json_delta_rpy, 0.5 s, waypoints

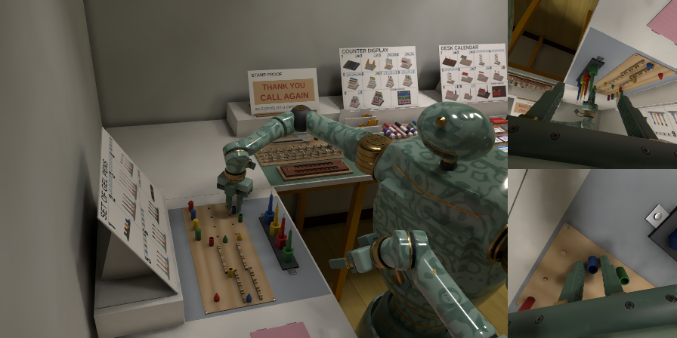R 432 -504 26, 0 -1 -100, -58 81 -1, 25. L 385 -7 196, -2 -71 -71, 100 -2 0, 80. Base. Camera 990 510 901, -45 -72 -53, -87 50 5

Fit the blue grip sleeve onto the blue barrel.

{"right": {"position": {"x": 0.0, "y": 0.2, "z": -3.3}, "rotation": {"roll": 0.6, "pitch": 0.1, "yaw": 0.2}, "grip": 0.10}, "left": {"position": {"x": 0.2, "y": 0.0, "z": 0.5}, "rotation": {"roll": 0.4, "pitch": -0.2, "yaw": -0.1}}, "base": {"forward": 0.3, "left": -0.3, "turn_left": 0.0}}
